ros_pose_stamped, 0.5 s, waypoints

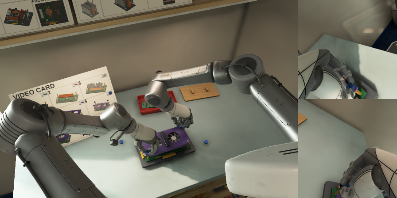R 608 -85 906, 0 0 -100, -36 -93 0, 6, tips 17 41 133, 25 58 133, 7 67 136, -11 47 60. L 527 98 904, 1 -1 -100, 37 93 0, 7, tips 17 -39 133, 26 -64 135, 7 -61 134, -11 -46 60. Base. Camera 33 224 1734, 67 -19 -72, -31 -95 -3
right_pose: {position: {x: 0.6083, y: -0.0852, z: 0.9057}, orientation: {x: 0.983, y: -0.185, z: 0.001, w: 0.000}}
right_gripper: {position: 0.0057}
right_thumb: {thumb_x: 0.0170, thumb_y: 0.0407, thumb_z: 0.1330}
right_index: {index_x: 0.0246, index_y: 0.0584, index_z: 0.1330}
right_middle: {middle_x: 0.0074, middle_y: 0.0668, middle_z: 0.1361}
right_ring: {ring_x: -0.0111, ring_y: 0.0468, ring_z: 0.0603}
left_pose: {position: {x: 0.5273, y: 0.0980, z: 0.9037}, orientation: {x: 0.186, y: 0.982, z: -0.002, w: 0.005}}
left_gripper: {position: 0.0075}
left_thumb: {thumb_x: 0.0167, thumb_y: -0.0386, thumb_z: 0.1333}
left_index: {index_x: 0.0257, index_y: -0.0638, index_z: 0.1347}
left_middle: {middle_x: 0.0068, middle_y: -0.0607, middle_z: 0.1345}
left_ring: {ring_x: -0.0107, ring_y: -0.0463, ring_z: 0.0599}
base: {forward: 0.0000, left: 0.0000, turn_left: 0.000}

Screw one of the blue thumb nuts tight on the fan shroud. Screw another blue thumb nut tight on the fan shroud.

right_pose: {position: {x: 0.6073, y: -0.0873, z: 0.9067}, orientation: {x: 0.884, y: -0.468, z: -0.001, w: 0.002}}
right_gripper: {position: 0.0064}
right_thumb: {thumb_x: 0.0171, thumb_y: 0.0399, thumb_z: 0.1329}
right_index: {index_x: 0.0247, index_y: 0.0594, index_z: 0.1331}
right_middle: {middle_x: 0.0070, middle_y: 0.0674, middle_z: 0.1363}
right_ring: {ring_x: -0.0111, ring_y: 0.0465, ring_z: 0.0603}
left_pose: {position: {x: 0.5263, y: 0.0956, z: 0.9067}, orientation: {x: 0.467, y: 0.884, z: 0.000, w: 0.001}}
left_gripper: {position: 0.0087}
left_thumb: {thumb_x: 0.0167, thumb_y: -0.0378, thumb_z: 0.1335}
left_index: {index_x: 0.0258, index_y: -0.0639, index_z: 0.1344}
left_middle: {middle_x: 0.0067, middle_y: -0.0610, middle_z: 0.1338}
left_ring: {ring_x: -0.0107, ring_y: -0.0461, ring_z: 0.0602}
base: {forward: -0.0001, left: 0.0001, turn_left: 0.000}
